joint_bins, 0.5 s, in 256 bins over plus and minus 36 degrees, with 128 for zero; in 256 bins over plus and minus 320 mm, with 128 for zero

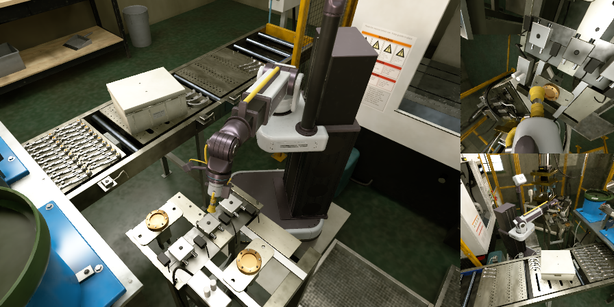R joints -65 102 87 29 -1 -75 -102, 337 606 219, 20 41 -89, -18 -88 -44, 40. Torso joints 577. Camera 302 1089 928, -3 -71 -71, -100 4 0

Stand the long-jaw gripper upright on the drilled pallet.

98 111 145 145 127 69 135 255 128
